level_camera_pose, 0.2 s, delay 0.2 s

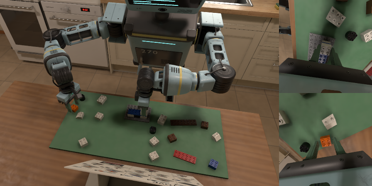R -328 806 675, 0 100 0, -44 0 -90, 47. L 33 780 629, 0 100 -1, -16 -1 -99, 31. Base. Camera 843, 1 72 69, 100 -1 0
R418702419500600500456500410047 L508695407500600499484499401031 B500500500

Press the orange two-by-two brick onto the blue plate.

R418703418500600500456500410047 L508695407500600500484500401016
